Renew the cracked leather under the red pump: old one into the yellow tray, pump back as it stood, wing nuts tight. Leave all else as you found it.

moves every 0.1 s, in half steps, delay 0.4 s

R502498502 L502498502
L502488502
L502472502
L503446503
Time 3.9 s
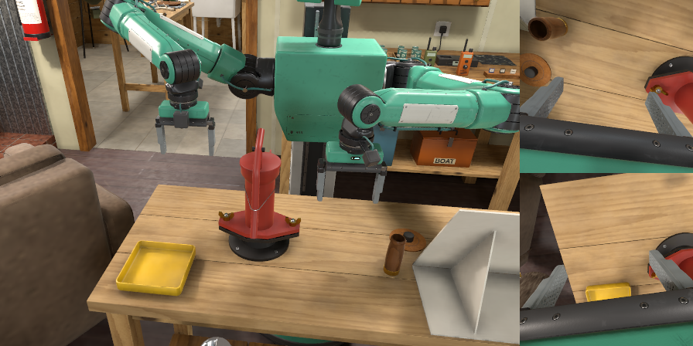C531 R463627486500600499600500495110e411558563 L556635446499600501400499505110e643590476

L503420503
L502394502e487436513
L501378504e483410523
L511368505498500500500e486394534
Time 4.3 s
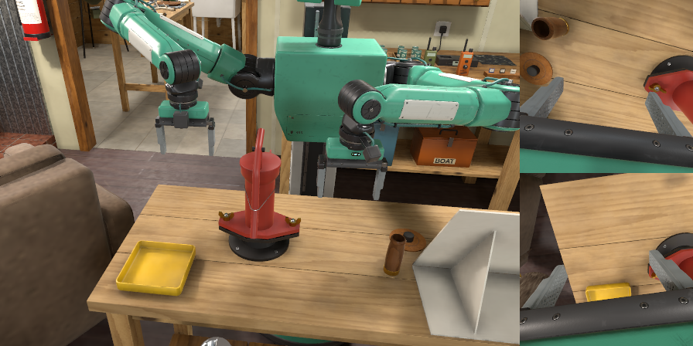C531 R463627486501600499600499495110e411558563 L556631446499600501400499505110e643589477

L523370505e494392544
L558396507e527418545
L598436509e569456542
L631472510500500500500e598474546
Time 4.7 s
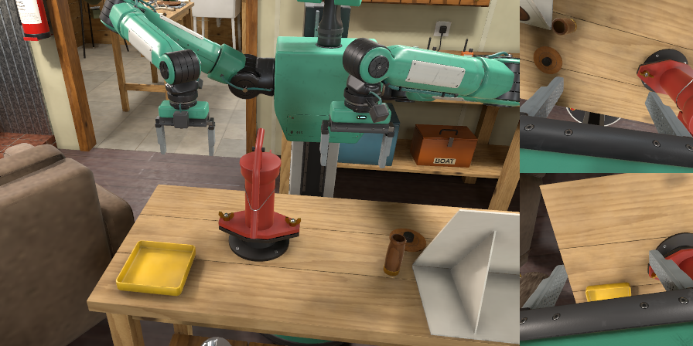C531 R463627486501600499600499495110e411558563 L556609446499600501400499505110e641576479

L639488510e606490548
L639492512e603508543
L634496513e599518544
L635496511e592504557
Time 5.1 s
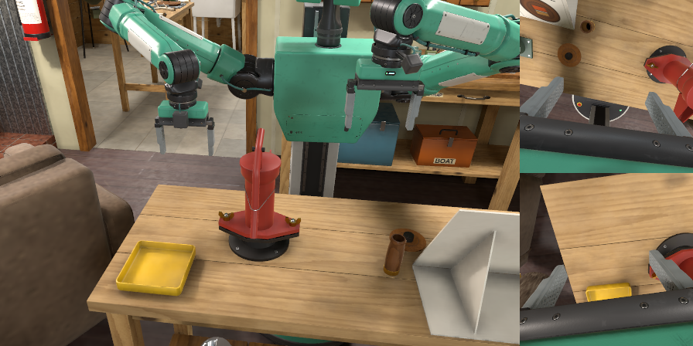C531 R462627486501600499600499495110e411558563 L570591447500600500400500505110e647559489

L637494512e585506562
L639494512e582520557
L636496514e574526553
L623496511e559510556
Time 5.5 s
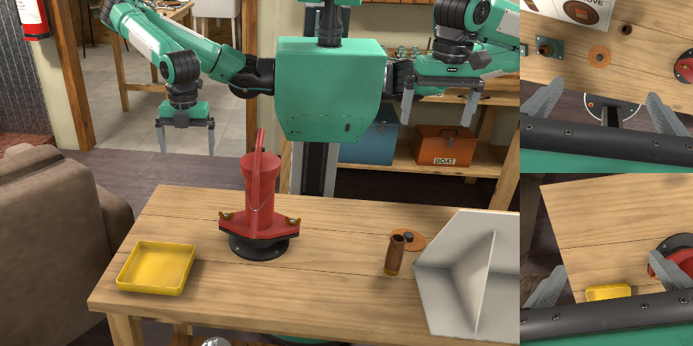C531 R463627486501600499600499495110e411558563 L595590448499600499400499505110e670559499

L604496511e546508549
L578494509e532510534
L556496506e520512519
L532498503
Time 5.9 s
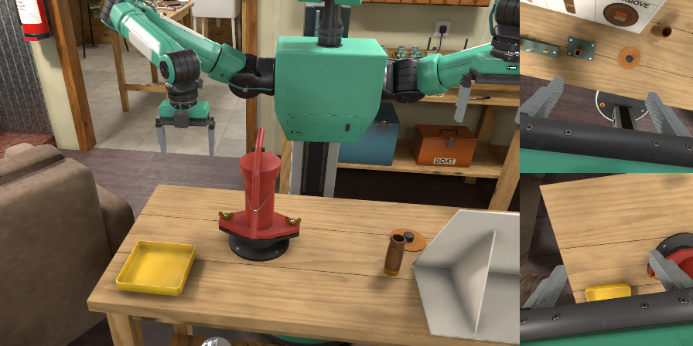C531 R463627486501600499600499495110e411558563 L623589451499600499400499505110e688562512

L514498501
hold
hold
hold
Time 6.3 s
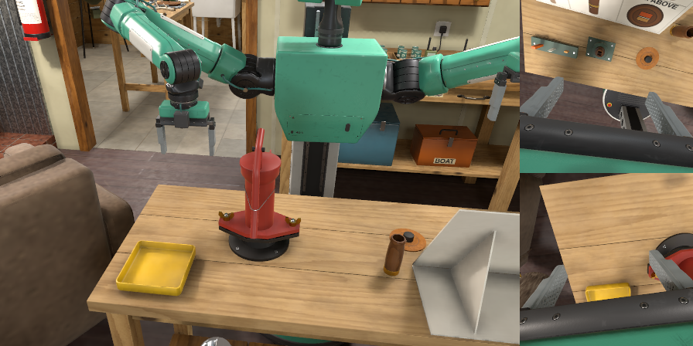C531 R463627486500600499600499495110e411558563 L642589452500600500400500505110e696564521

hold
L499498504
hold
L499496504
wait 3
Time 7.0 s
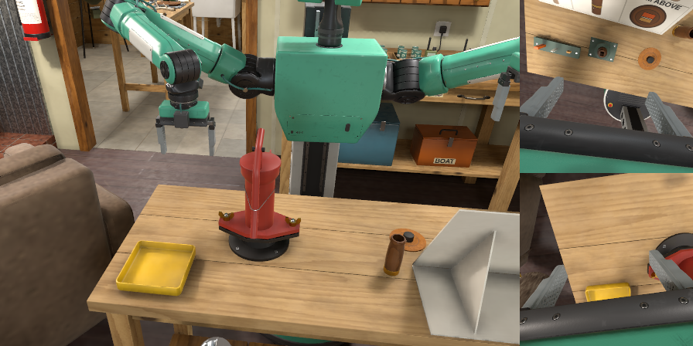C531 R463627486500600499600500495110e411558563 L643589452500600500400500505110e697565521

B498497498
B495488493
B489477487
B483465480
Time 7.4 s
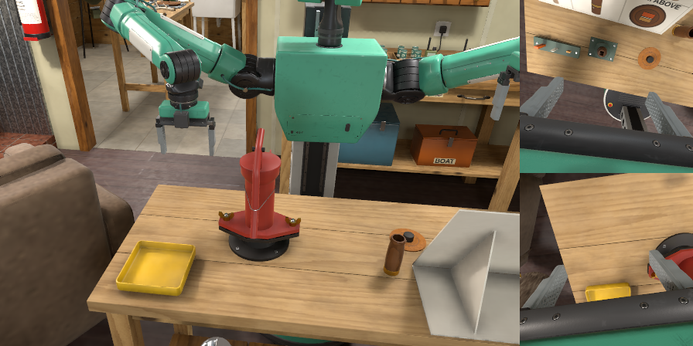C531 R463627486500600499600499495110e411558563 L642588452500600500400500505110e697565521

B478456474
B474448470
B472443467
B470441466
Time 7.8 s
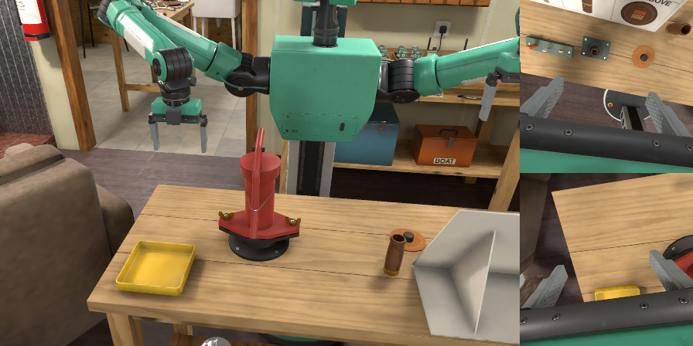C531 R455627492500600499600500492110e406558569 L634589453499600500400499508110e691565521

L502500502 B470441465
B471443467
B474447469
B478455474
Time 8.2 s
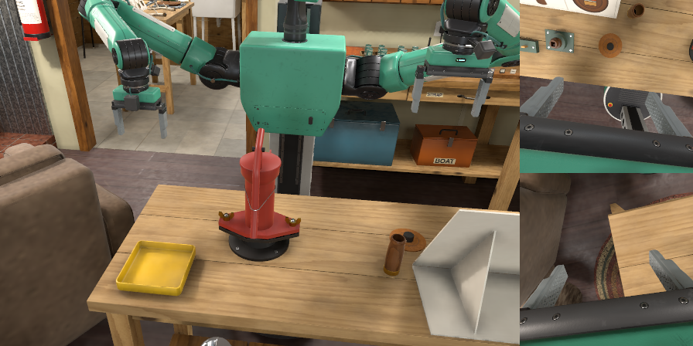C531 R424627514500600499599500483110e385558593 L599588460500600500401500517110e665565522

B483465479
B488476485
B494488492
hold
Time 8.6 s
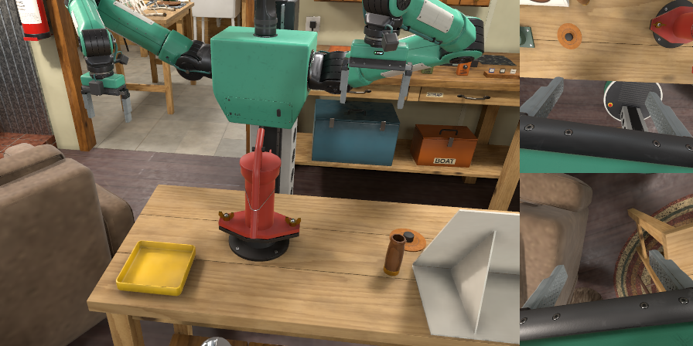C531 R395627541501600499597499474110e363558623 L564588471500600499403500526110e635565526

hold
hold
hold
hold
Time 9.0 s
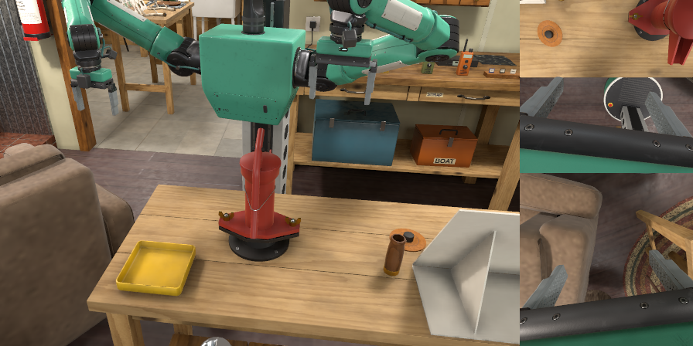C531 R385627551501600499596499471110e354558638 L551588475500600499404500529110e621565529

hold
hold
hold
hold
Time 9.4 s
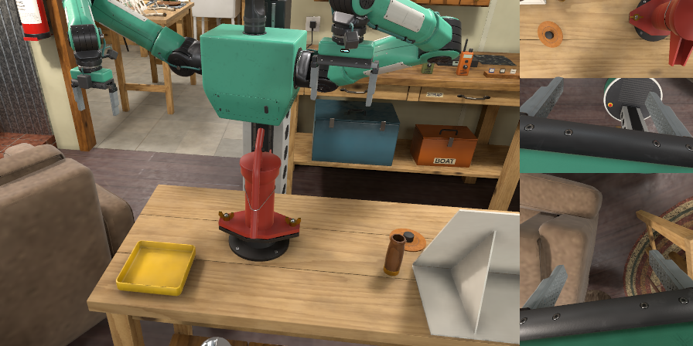C531 R385627551500600499596499471110e354558638 L551588474500600500404500529110e621565528

R499498504500502500500
R496496507498506498500
R494494509497510495500
R492492510497512493500
R491490512497514493500
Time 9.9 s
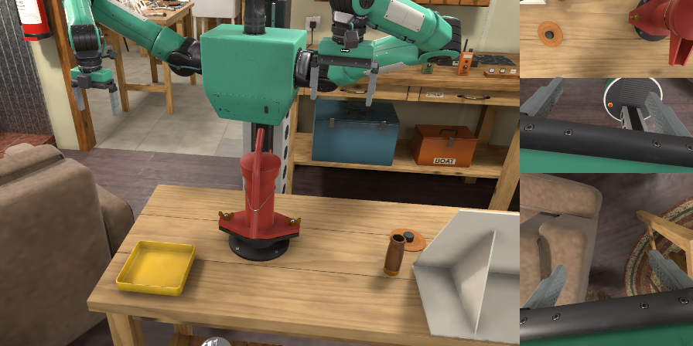C531 R385627551500600499596499471110e354558638 L552588474500600500404500529110e621565529

R491490514498518491500
R490488516496522489500
R488488518497524487500e491528533
R488490518495524485500e492532535
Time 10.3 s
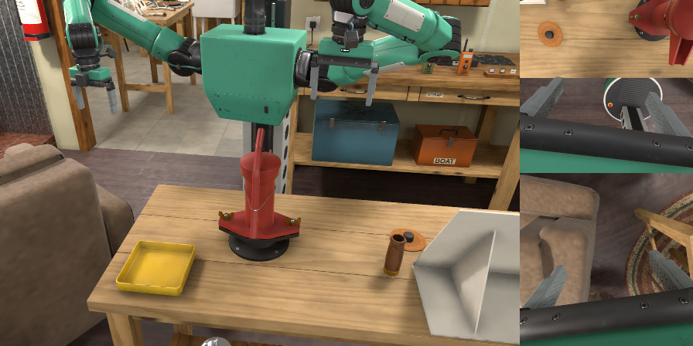C531 R384627552502600498594497466110e353560641 L552588474500600500404500529110e621565529

R490490518496526483500
R494490519498528479500
R496490518499528477500
R500492516497526475500
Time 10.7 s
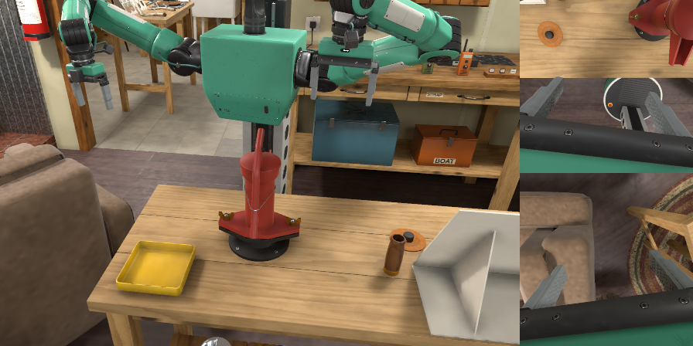C531 R382624555510599494587488452110e351567648 L552588474500600500404500529110e621565529

R505494513498526473500e489566524
R510494510500524471500e490564516
R515492507503524470500e489574504
R522492503503520466500e488582497
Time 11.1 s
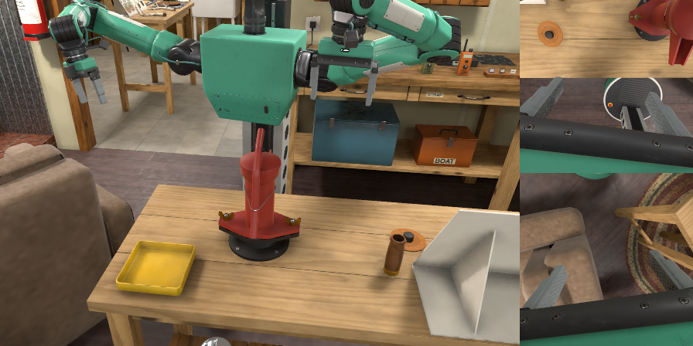C531 R380622558523597489573475436110e348578655 L552588475500600500404500529110e621565529

R527490500504516464500e489582485
R533488497506514464500e491584475
R538488494509510467500e492584461
R541488489513506470500e493578447
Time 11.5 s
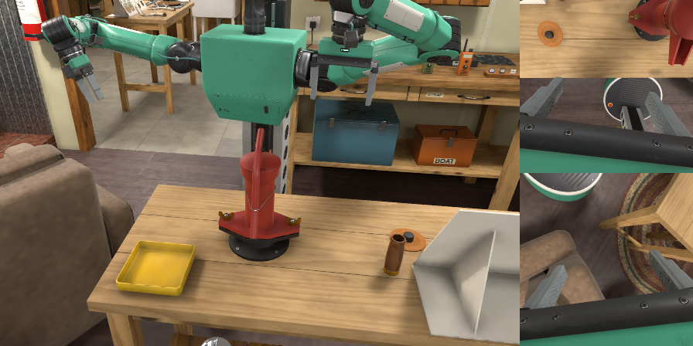C531 R381621560540590483553461425110e345594659 L552588475500600500404500529110e621565529

R542490487516502473500e496576436
R543492483519502478500e499570420
R543494481524500485500
R546494477525496491500
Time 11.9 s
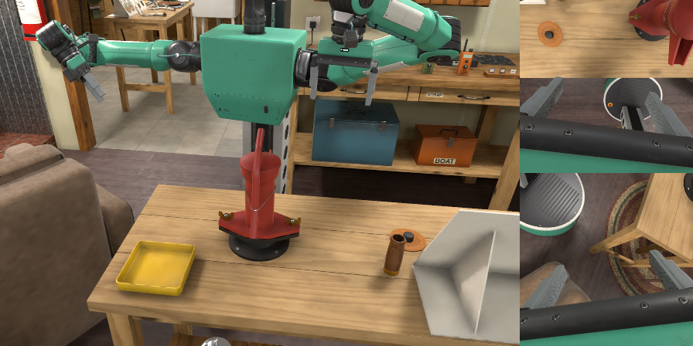C531 R387619559558579481536454419110e343612654 L551588475500600500404500529110e621565529

R549492472524492495500e507536395
R551490462519490498500e512524390 L502498502
R550488450512488503500e514508390
R551488437503486505500e519498387
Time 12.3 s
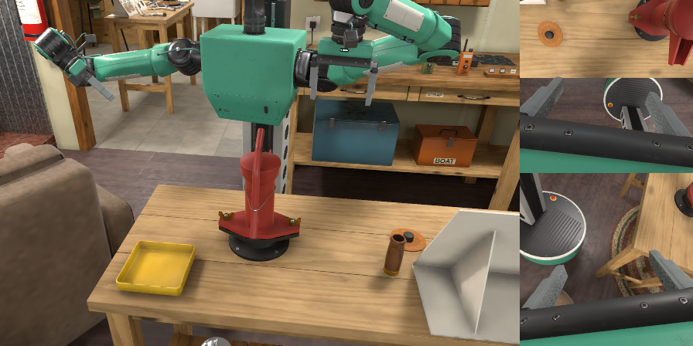C531 R395618556571570489526459413110e343626640 L551588475500600500404500529110e621565529

R551486427496486507500e520482392
R554486424494484509500e523470395
R557484427493484513500e526460399
R560482433492486517500e532450401
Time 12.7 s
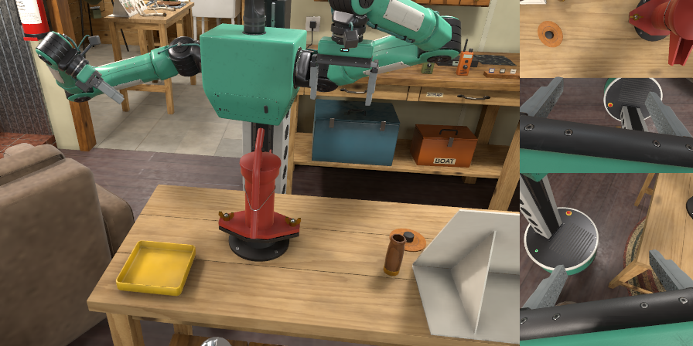C531 R406616547573568505532473409110e345631618 L551588475500600500404500529110e621565529

R561480436492486519500e534446409
R560480442491486521500e537436416
R559480445491488523500e540432423
R554478449490490525500e540426431
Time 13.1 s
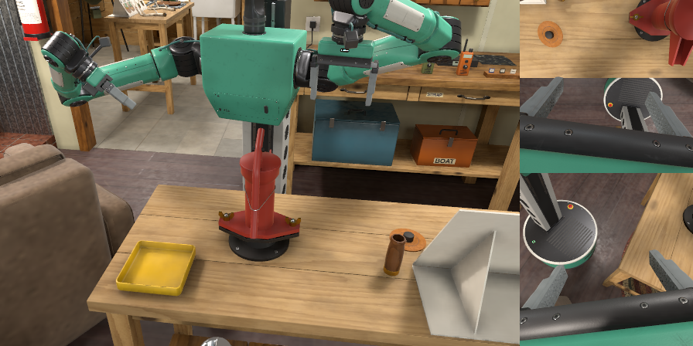C531 R417614531567573512544474414110e350625595 L552588474500600500404500529110e621565529

R551478454490492525500e544420440
R546476459490492526500e544422448
R541480464490494526500e544424457
R536476465490494526500e545424463
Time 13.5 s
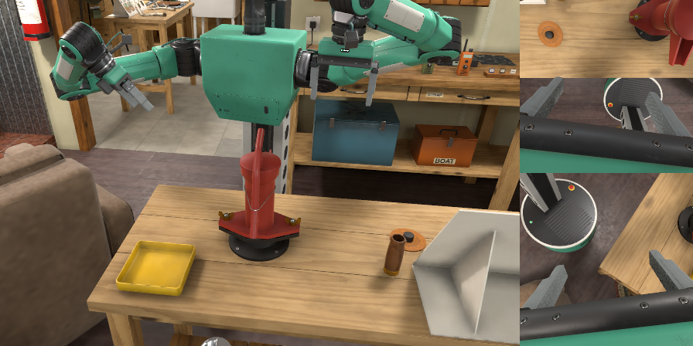C531 R430610518554583515556478420110e357612578 L552588474500600500404500529110e621565529

R531480470490496526500e546432467
R526478473490498525500e545436473
R520478476491498523500e541440480
R515478479491498521500e538444484
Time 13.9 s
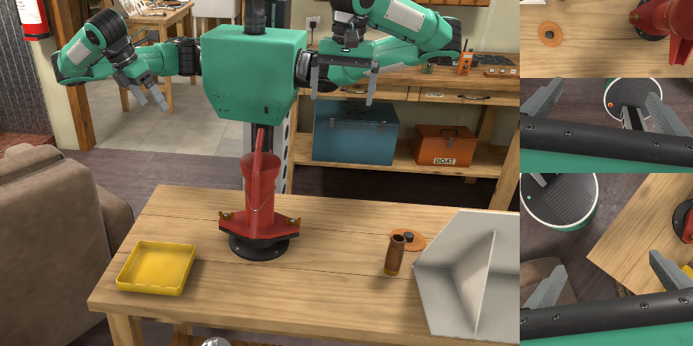C531 R440605509537592512564484425110e367595567 L552588474500600500404500529110e621565529

R514480483491500521500e538450486
R511482486492500519500e533456491
R508484490495500515500e528462496
R504486491495502513500e523468497
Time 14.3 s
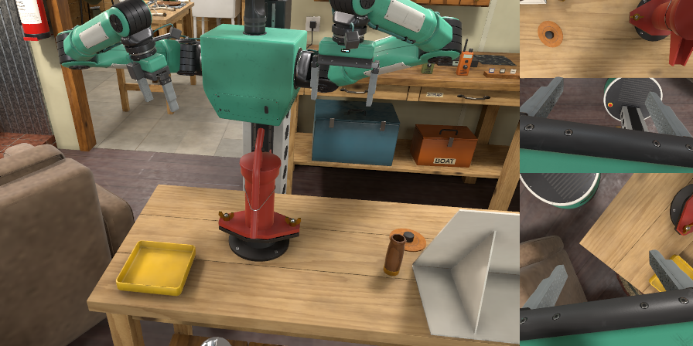C531 R446601502519598507568492427110e376581561 L552588474500600500404500529110e621565529

R504488493496502509500e519478496
R501490496496500507500e515484497
R500492500
R500496502
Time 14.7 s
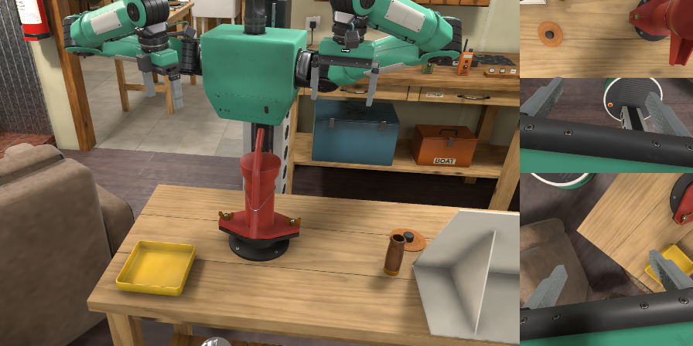C531 R449598499506600503569498428110e382572560 L552588474500600500404500529110e621565529

hold
hold
hold
hold
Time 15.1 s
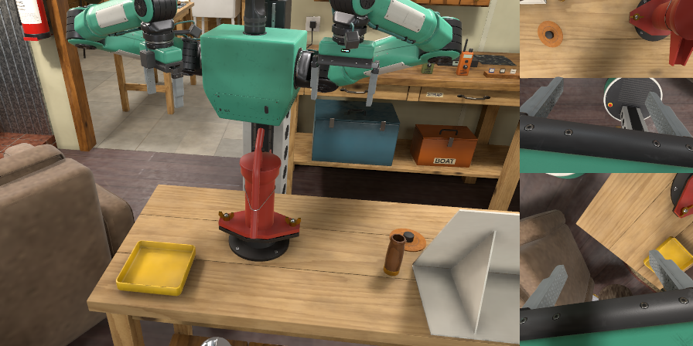C531 R449596497500600500569500427110e385567559 L552588474500600500404500529110e621565529

R497498505
hold
R497496505
hold
R499498504500500502500
hold
R500500502500504500500e504492501 L500498502500494500500
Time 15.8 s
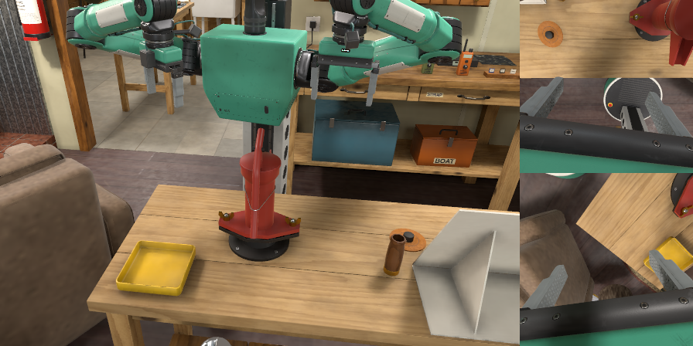C531 R449596497500600500569500428110e385567560 L552588474500600500404500529110e621565529

R500500498498512500500e505480507 L498502500500484500500
R501502494498524502495e509476506 L498504498498468500494
R502506490500538502500 L499508496498452500500
R503508486500550502489 L500512492498434500494
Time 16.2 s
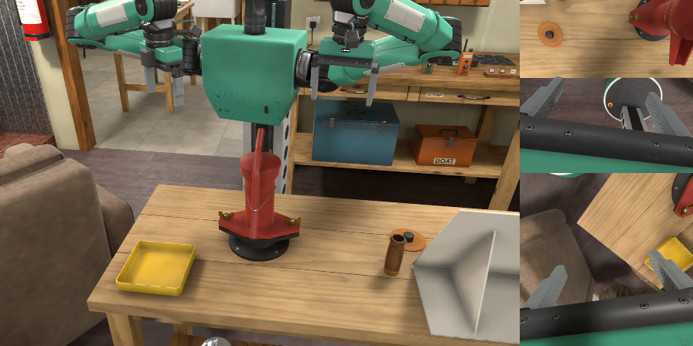C531 R449596498500600500569501428110e385567560 L552588474500600500404500529110e621565529

R504510482498562502500 L501516488498418498500
R507514479497572503494e525488491 L499518485497408497494e488488497
R509514477499582504500e532486487 L499518485497400497500e488484499
R511514476499586504493e536488483 L499520485497396497493e484486497
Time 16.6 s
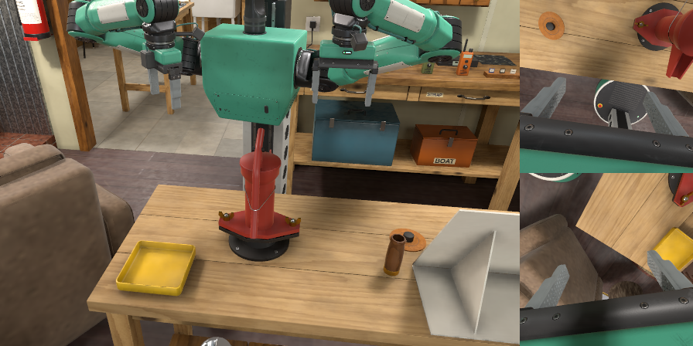C531 R450596496499600500560501420105e387563561 L552589474500600499401500513104e621564529

R512516474499590504500 L499520485497394495500e483488494
R510518474501590506493 L497522487497396495493e479488491
R512518474501590506500 L495522487497396495500e478488489
R516518475501590504493 L495522487499394494494e474488488
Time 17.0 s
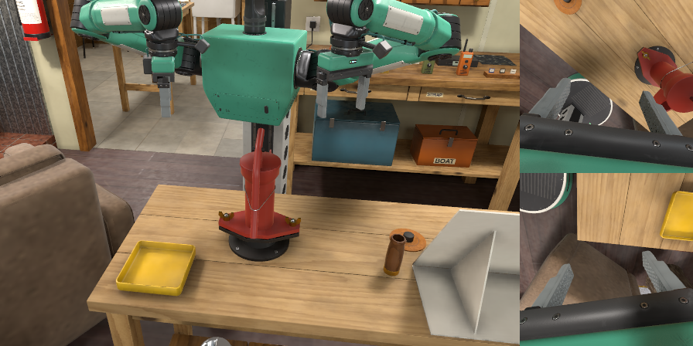C531 R451599492497600501517501401093e391561559 L552593470502600499411501455092e620563529

R516518475503590505500 L494522489499394494500e472488486
R515518477505586505495 L492522490502398492494e472490486
R517518479505580505500 L492522490502404492500e472490486
R519520480505578503493 L490524492504408493494e470492485
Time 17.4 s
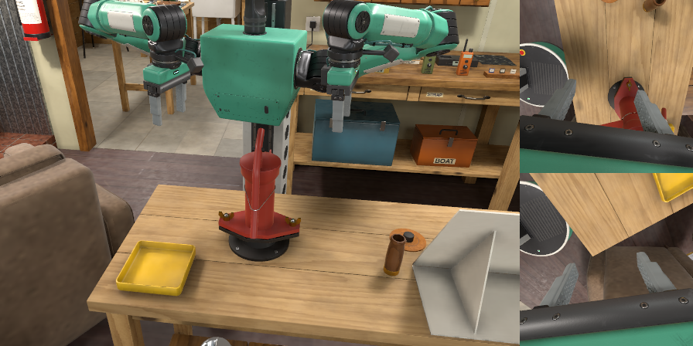C531 R454604485495600505447502415079e399559555 L552599467507600501475503403078e617560528

R521520478506580501500 L487522493503406495500e472494486
R526522475508582500494 L486524491507402495494e473498484
R528522473509586498500 L484526490509398496500e475502482
R531524472509590496493 L480530489511394498493e484514480
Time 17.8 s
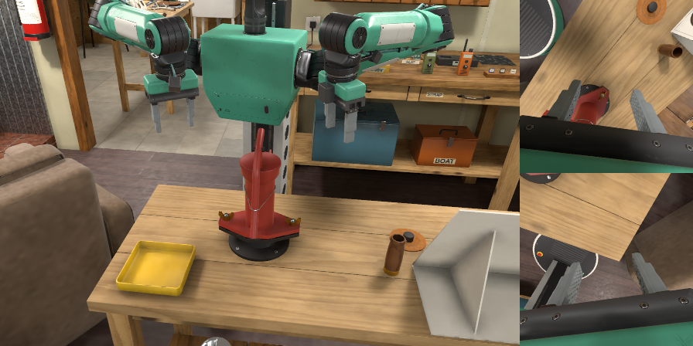C531 R458608480497599512408502462067e408559551 L551604464509599509546504412066e612557526

R533526472510590494500 L475530490510396500500e495528478
R535526471508588492493 L474530490512396503494e507542479
R537526471506588489500 L474528488513398505500e514540485
R536528469507586487494 L474528488513402507495e519542488
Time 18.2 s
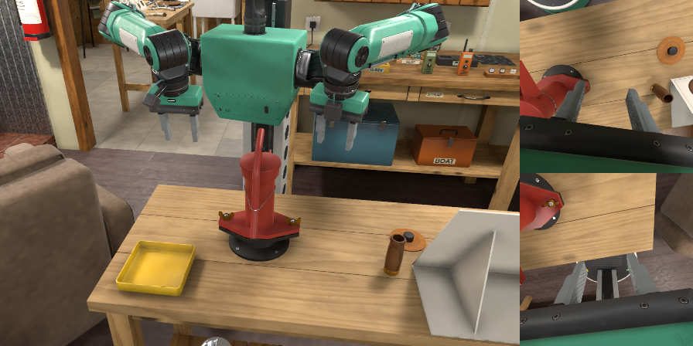C531 R463612474507598518402503521054e415563547 L548610461503598519593504463054e607557523

R535528471507582487500 L474526488511410506500e520538492
R536534469507580487494 L472532488510414508494e521530498
R539544470507578487500 L470536487510412508500e522528501
R543558473505566489500 L464552488510414508496e521534498
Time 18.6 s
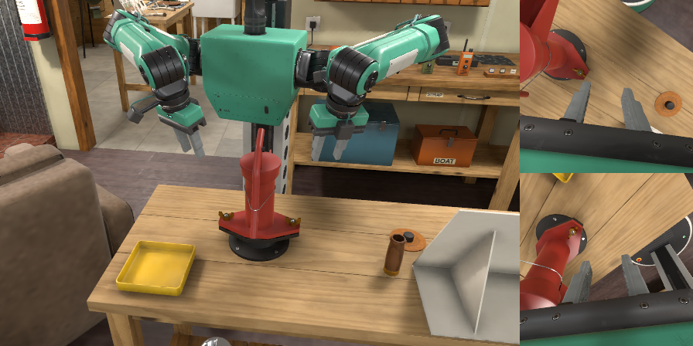C531 R471618467523596515435504575040e418567544 L543617458485596524593505537041e609563520

R546574477502548490500 L456570486510418508500
R544578487501528494500 L455582490508438508500
R534570495500512498500 L457580499503470505500
R525552499500504500497 L464570504
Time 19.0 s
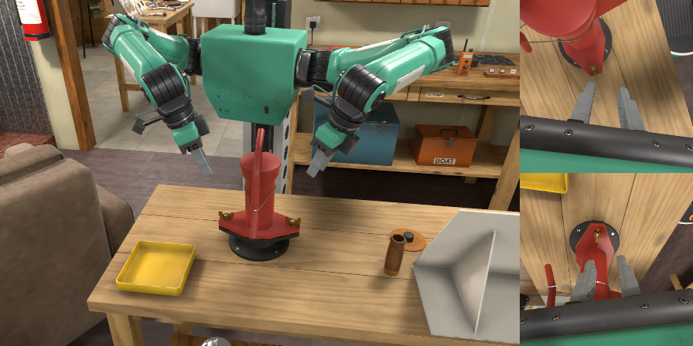C531 R479626460538593503487502599028e417570543 L538624455467593516552504585030e614569520

R516534501500500500497 L474548507
R508518502 L485526505500500500500
R503506503498500500500
R499500504
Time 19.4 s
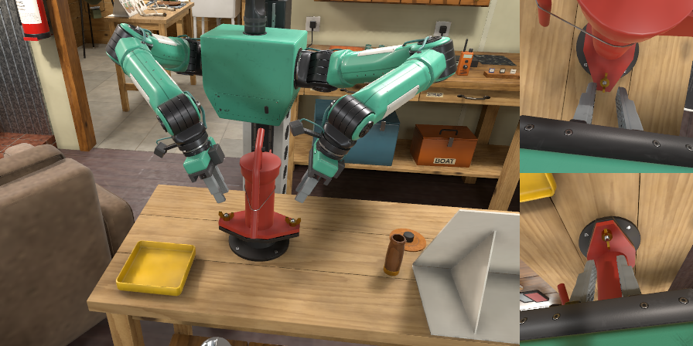C531 R488641456541591495511500599028e420576540 L529640453458591505511500599026e615575519

hold
hold
hold
hold
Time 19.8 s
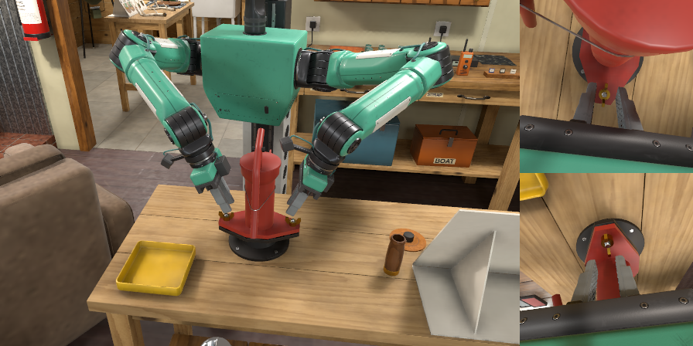C531 R490647456541591495512500599025e422578539 L526647453458591505511500599026e613577516

hold
hold
L497498503
hold
L497498503
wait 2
R503506503 L495506503
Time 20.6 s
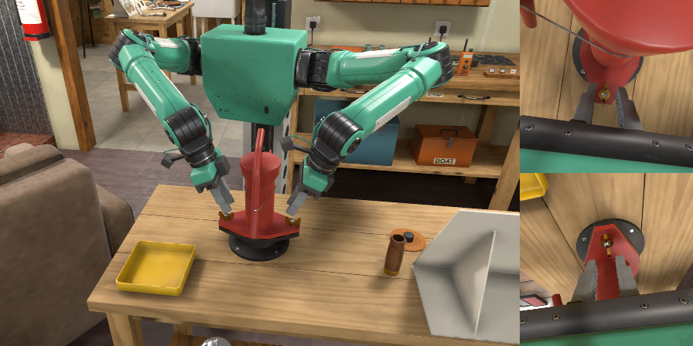C531 R490647456541591495512501599025e421578539 L526647453458591505511500599026e613577516

R507514504 L491516504498500500497
R511524505 L487528503
R511526505500500498500 L487532505
R511524505 L489528506
R507516504 L491518504
R505506505 L495510503
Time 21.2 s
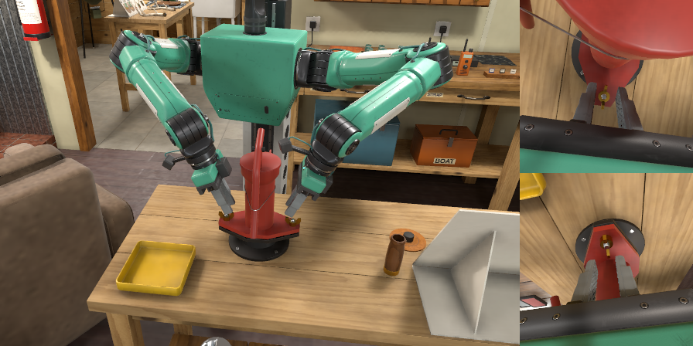C531 R491648456541591495512500599025e422579538 L525649454458591505511500599025e612578516

R501500504
hold
R498498502500500500475 L498496502500500500476
hold
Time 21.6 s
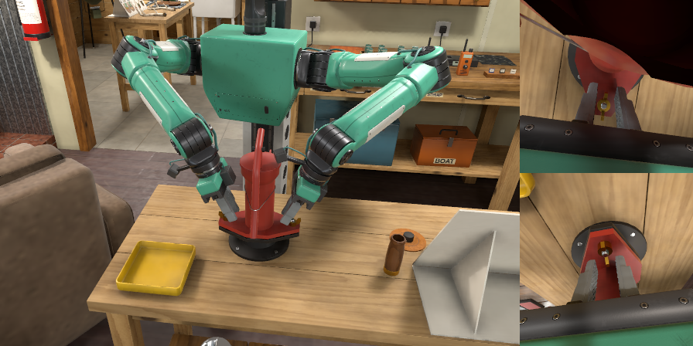C531 R493653456542591495512500599025e423582537 L522655454458591504511500599023e611580514

R499498504
L500498502
R500496502500498500500 L500498502500498500500
R499496504500488500500 L500498500500488500500
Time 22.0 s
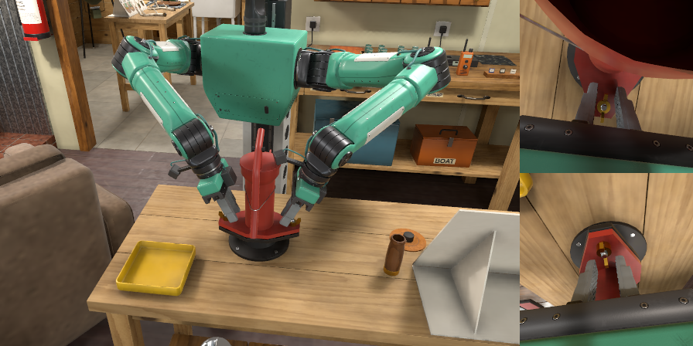C531 R494654457542591495512500599025e423582537 L522655454458591504511500599023e611580514

R499496506500476500500 L498498498500476500500e508508502
R500496508500468500500 L499498496498466500500
R500496508498464500500 L499498494498464500500
R500496508498462498500 L501498494500462500500
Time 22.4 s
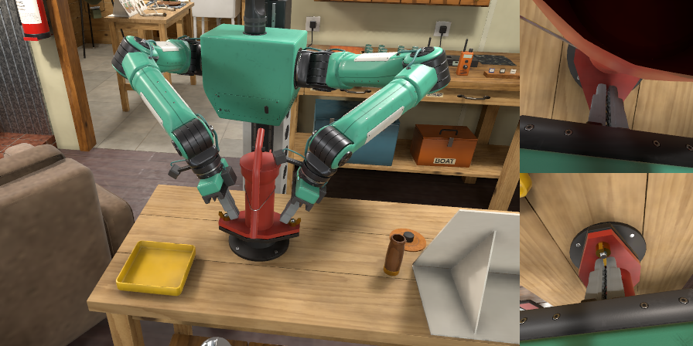C531 R494654457542591495511500599003e423582537 L522655454458591504511500599003e611580514

R498496508500460498500 L501498494500462500500
R498496508500460498500 L501498494500460500500
R498496508498464498519 L501498496500464500519
R499496504498476498500 L500498498500476500500
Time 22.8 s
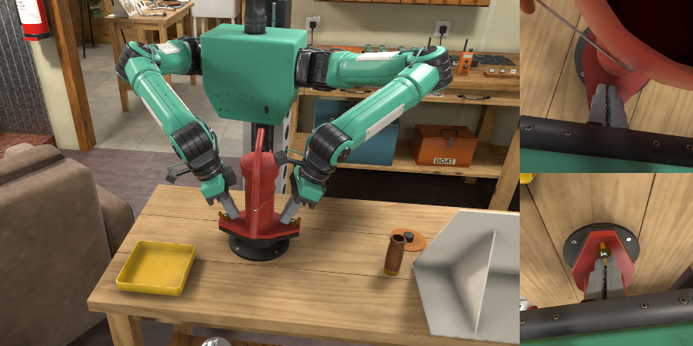C531 R494654458542591504492500600003e425586536 L522655453458591496491500600003e613579515

hold
R499498504
R496498507498502500518 L500498500500502500518
R497500524498516502500 L499500485500516500500
